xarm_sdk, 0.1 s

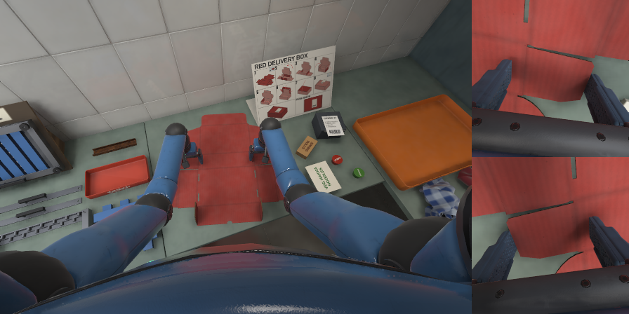R 569 -163 25, 0 3 -100, 1 100 3, 94. L 571 167 24, 0 -3 -100, 1 100 -3, 94. Base. Head -5 61. Camera 98 -5 888, 48 -4 -87, -8 -100 0
right.set_servo_cartesian([568.6, -162.6, 24.5, 178.1, 0.1, 179.2])
right.set_gripper_position(850)
left.set_servo_cartesian([570.9, 166.8, 23.6, -178.2, 0.0, 179.6])
left.set_gripper_position(850)
base.move(0.0, 0.0, 0.0)
head.move(-4.5, 60.8)

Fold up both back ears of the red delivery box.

right.set_servo_cartesian([568.5, -147.5, 50.1, 177.2, 0.3, 179.3])
left.set_servo_cartesian([570.0, 151.8, 49.5, -177.2, 0.1, 179.4])
base.move(0.1, 0.0, 0.0)
